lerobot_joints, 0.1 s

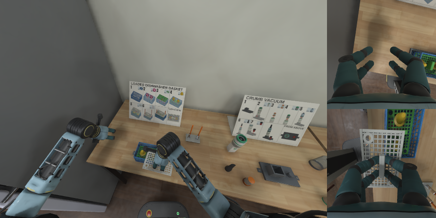R joints 3 -1 -41 110 7 -104 55, 331 23 318, 4 18 -98, 98 -19 1, 5, tips 19 -9 130, 19 12 131, -19 10 130, -19 -11 130. L joints -3 37 -4 117 31 -85 109, 460 317 355, 39 0 -92, 0 -100 0, 36, tips 19 26 131, 19 -26 131, -19 -26 131, -19 26 131. Torso joints 841. Base. Head 0 47. Camera 132 2 926, 68 0 -73, 0 -100 0
{"right_j1.pos": 2.5, "right_j2.pos": -1.1, "right_j3.pos": -41.4, "right_j4.pos": 110.3, "right_j5.pos": 7.3, "right_j6.pos": -103.9, "right_j7.pos": 55.0, "right_grip.pos": 4, "right_thumb_x.pos": 18.5, "right_thumb_y.pos": -9.2, "right_thumb_z.pos": 130.0, "right_index_x.pos": 18.6, "right_index_y.pos": 11.8, "right_index_z.pos": 130.6, "right_middle_x.pos": -18.6, "right_middle_y.pos": 10.3, "right_middle_z.pos": 130.4, "right_ring_x.pos": -18.6, "right_ring_y.pos": -10.9, "right_ring_z.pos": 129.9, "left_j1.pos": -2.8, "left_j2.pos": 37.4, "left_j3.pos": -4.1, "left_j4.pos": 117.4, "left_j5.pos": 31.0, "left_j6.pos": -84.9, "left_j7.pos": 109.2, "left_grip.pos": 32, "left_thumb_x.pos": 18.6, "left_thumb_y.pos": 25.8, "left_thumb_z.pos": 131.4, "left_index_x.pos": 18.6, "left_index_y.pos": -26.2, "left_index_z.pos": 131.3, "left_middle_x.pos": -18.6, "left_middle_y.pos": -26.1, "left_middle_z.pos": 131.3, "left_ring_x.pos": -18.6, "left_ring_y.pos": 26.1, "left_ring_z.pos": 131.2, "t1.pos": 841.2, "forward.pos": 0.0, "left.pos": 0.0, "turn_left.pos": 0.0, "pan.pos": 0.0, "tilt.pos": 47.0}

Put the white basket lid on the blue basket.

{"right_j1.pos": 5.8, "right_j2.pos": 1.0, "right_j3.pos": -43.7, "right_j4.pos": 108.9, "right_j5.pos": 10.9, "right_j6.pos": -102.7, "right_j7.pos": 58.3, "right_grip.pos": 0, "right_thumb_x.pos": 18.9, "right_thumb_y.pos": 18.6, "right_thumb_z.pos": 112.3, "right_index_x.pos": 18.6, "right_index_y.pos": -29.0, "right_index_z.pos": 97.7, "right_middle_x.pos": -18.6, "right_middle_y.pos": -29.9, "right_middle_z.pos": 98.8, "right_ring_x.pos": -18.6, "right_ring_y.pos": 27.6, "right_ring_z.pos": 99.9, "left_j1.pos": -2.8, "left_j2.pos": 37.4, "left_j3.pos": -4.2, "left_j4.pos": 117.4, "left_j5.pos": 31.0, "left_j6.pos": -84.9, "left_j7.pos": 109.2, "left_grip.pos": 32, "left_thumb_x.pos": 18.5, "left_thumb_y.pos": 25.9, "left_thumb_z.pos": 131.4, "left_index_x.pos": 18.6, "left_index_y.pos": -26.2, "left_index_z.pos": 131.3, "left_middle_x.pos": -18.6, "left_middle_y.pos": -26.5, "left_middle_z.pos": 131.2, "left_ring_x.pos": -18.6, "left_ring_y.pos": 26.5, "left_ring_z.pos": 131.1, "t1.pos": 841.0, "forward.pos": -0.1, "left.pos": 0.1, "turn_left.pos": 0.0, "pan.pos": 0.1, "tilt.pos": 47.0}
